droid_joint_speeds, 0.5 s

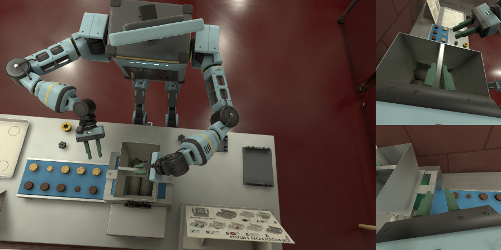R joints 111 58 -95 129 -144 60 72, 539 -195 329, 79 22 -58, 27 -96 -1, 32. L joints 100 21 -66 70 -70 69 -48, 597 -1 364, -1 -77 -64, -100 0 1, 14. Torso joints 456. Base. Camera 887 139 1506, -41 4 -91, -6 100 7

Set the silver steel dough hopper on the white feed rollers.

[0.00, 0.00, 0.00, 0.00, 0.00, 0.00, 0.00, 0.71, -0.02, 0.00, -0.01, 0.00, -0.01, -0.02, -0.01, 1.00, 0.000, 0.000, 0.000, 0.000]
